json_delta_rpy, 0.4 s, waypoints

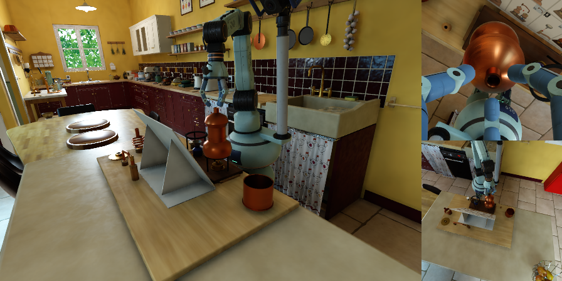R 332 219 318, 8 8 -99, 4 -100 -8, 40, tips 0 -28 147, 24 14 147, -24 14 147. Base. Camera 815 935 477, -50 -79 -34, -84 55 -4

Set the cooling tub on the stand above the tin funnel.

{"arm": {"position": {"x": -2.5, "y": 45.4, "z": 10.1}, "rotation": {"roll": 0.1, "pitch": -0.3, "yaw": 0.5}, "grip": 0.84, "thumb": {"thumb_x": 0.0, "thumb_y": -38.4, "thumb_z": 0.1}, "index": {"index_x": 35.0, "index_y": 19.8, "index_z": -0.1}, "middle": {"middle_x": -34.5, "middle_y": 19.7, "middle_z": 0.2}}}
